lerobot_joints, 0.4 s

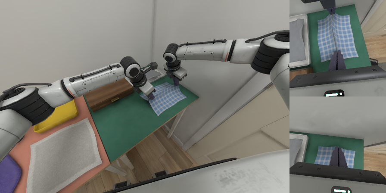R joints 99 34 -114 79 76 -83 115, 587 -329 837, 17 -41 -90, -93 -37 -1, 2. L joints 78 5 -83 78 75 -67 5, 508 -135 837, 16 -41 -90, -93 -38 0, 2. Torso joints 293. Base. Head -12 48. Camera 147 -17 1260, 65 -14 -74, -21 -98 0
{"right_j1.pos": 99.0, "right_j2.pos": 34.4, "right_j3.pos": -113.6, "right_j4.pos": 79.3, "right_j5.pos": 76.2, "right_j6.pos": -83.3, "right_j7.pos": 115.1, "right_grip.pos": 2, "left_j1.pos": 78.2, "left_j2.pos": 5.2, "left_j3.pos": -82.9, "left_j4.pos": 78.5, "left_j5.pos": 75.3, "left_j6.pos": -67.4, "left_j7.pos": 4.6, "left_grip.pos": 2, "t1.pos": 292.8, "forward.pos": 0.0, "left.pos": 0.0, "turn_left.pos": 0.0, "pan.pos": -12.0, "tilt.pos": 48.1}

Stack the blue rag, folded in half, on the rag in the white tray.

{"right_j1.pos": 106.7, "right_j2.pos": 33.4, "right_j3.pos": -110.8, "right_j4.pos": 76.7, "right_j5.pos": 81.2, "right_j6.pos": -89.6, "right_j7.pos": 109.7, "right_grip.pos": 0, "left_j1.pos": 86.1, "left_j2.pos": 3.8, "left_j3.pos": -77.8, "left_j4.pos": 76.4, "left_j5.pos": 80.3, "left_j6.pos": -75.0, "left_j7.pos": 4.0, "left_grip.pos": 1, "t1.pos": 293.1, "forward.pos": 0.0, "left.pos": 0.0, "turn_left.pos": 0.0, "pan.pos": -12.1, "tilt.pos": 48.0}
